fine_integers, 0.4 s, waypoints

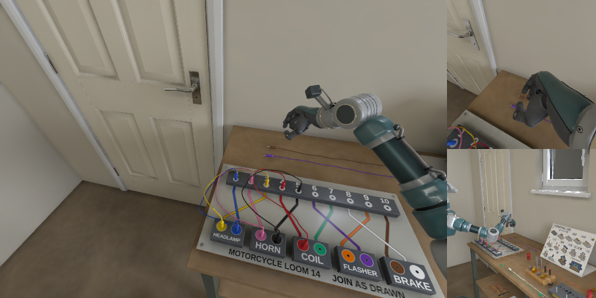R 658 -53 997, -5 53 -85, 99 12 2, 11, tips 18 29 106, 17 66 108, 6 43 74, -10 40 66, -21 39 60. Base. Camera 134 17 1391, 70 18 -69, 24 -97 0
65789,-5330,99718,-17790,-20162,-5274,1129,1774,2854,10617,1721,6641,10831,582,4325,7432,-987,4048,6608,-2144,3898,5980,0,0,0

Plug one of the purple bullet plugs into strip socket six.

67607,-4617,88078,-18038,-19762,-5400,1155,1788,2854,10684,1689,6584,10818,574,4321,7409,-989,4039,6606,-2121,3901,5988,-4,-17,1
